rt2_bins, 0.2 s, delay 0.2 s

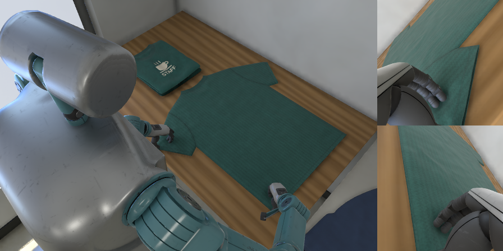R 433 -271 816, 1 0 -100, 71 71 1, 41, tips 15 18 124, 21 74 126, 4 75 125. L 318 219 815, 1 0 -100, -98 19 -1, 41, tips 15 -18 124, 21 -75 125, 4 -75 125. Base. Camera -44 -404 1888, 38 46 -80, 72 -69 -6

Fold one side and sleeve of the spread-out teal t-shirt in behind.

0 128 128 128 129 127 128 180 128 130 128 128 126 128 128 125 128 128 128 128 128 127 128 179 128 127 128 128 130 128 128 130 128 128 128 128
